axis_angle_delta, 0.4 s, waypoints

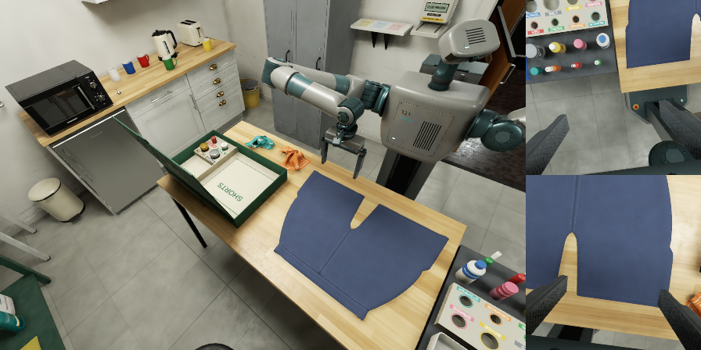R 418 -163 249, 0 0 -100, 0 -100 0, 128. L 270 350 482, 0 0 -100, 0 -100 0, 128. Base. Camera 1072 112 978, -45 -50 -74, -66 75 -11

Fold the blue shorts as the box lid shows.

right position: 0.1 0.0 0.0; rotation: 0.90 -0.40 -0.20 0.1
left position: 0.1 -0.1 0.0; rotation: 0.82 -0.58 0.02 0.1
base: -0.2 0.1 1.7
